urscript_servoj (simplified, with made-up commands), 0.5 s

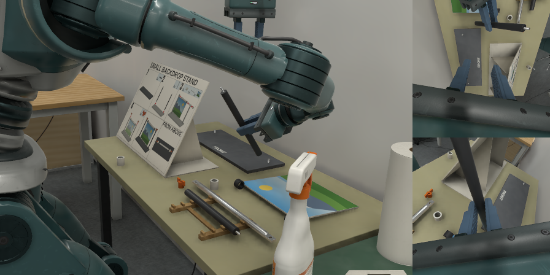R joints 67 32 -92 72 -36 58 52, 468 -20 135, -25 85 -46, 74 48 48, 15. L joints 107 14 -100 77 107 -89 136, 503 32 312, -1 2 -100, -96 27 1, 38. Torso joints 347. Base. Camera -161 -911 465, 48 82 -31, 86 -50 2
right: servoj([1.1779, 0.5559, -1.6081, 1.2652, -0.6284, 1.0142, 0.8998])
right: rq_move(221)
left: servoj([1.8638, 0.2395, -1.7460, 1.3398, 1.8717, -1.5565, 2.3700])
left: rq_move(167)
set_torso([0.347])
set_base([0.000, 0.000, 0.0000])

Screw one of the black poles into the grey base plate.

right: servoj([1.1115, 0.4230, -1.5633, 1.0617, -0.3593, 0.9967, 1.2934])
right: rq_move(254)
left: servoj([1.8644, 0.2436, -1.7456, 1.3434, 1.8694, -1.5509, 2.3728])
set_base([0.000, 0.000, 0.0001])
